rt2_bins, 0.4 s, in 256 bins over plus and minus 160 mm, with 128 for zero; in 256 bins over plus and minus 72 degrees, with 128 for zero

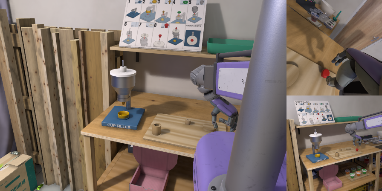R 532 65 884, 0 0 -100, -26 -97 0, 45, tips 15 17 122, 24 77 123, 6 77 123, -9 32 78, -18 32 70. Camera -269 268 1300, 92 15 -36, 17 -99 3

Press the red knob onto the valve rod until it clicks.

0 129 129 106 128 128 128 142 128 130 128 128 126 128 128 126 128 128 128 127 128 128 128
